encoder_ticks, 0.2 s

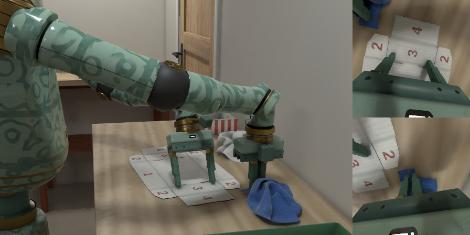R joints 72 17 -79 47 99 -94 -36, 587 -188 17, -1 0 -100, 100 8 -1, 7. L joints 52 0 -65 71 78 -85 -4, 455 -113 17, 3 -42 -91, -100 -5 0, 80. Torso joints 389. Base. Camera 144 -1097 443, 25 94 -25, 97 -25 1
2862,2238,1155,2583,3176,974,1634,7,2639,2044,1307,2853,2937,1076,2000,80,389,0,0,2048

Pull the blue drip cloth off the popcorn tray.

2861,2239,1155,2582,3172,980,1631,5,2633,2039,1303,2838,2928,1087,1989,80,389,0,0,2048
